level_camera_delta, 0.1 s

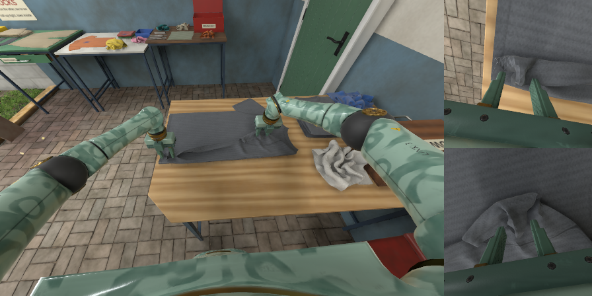R 205 549 520, -2 98 20, 100 1 5, 40. L -254 563 396, 1 100 -9, 100 0 6, 40. Base. Head -5 52. Camera 1402, 0 79 61, 100 0 0

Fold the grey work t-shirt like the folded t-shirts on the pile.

R499490507506500500510 L499490506505500501510 B500500500
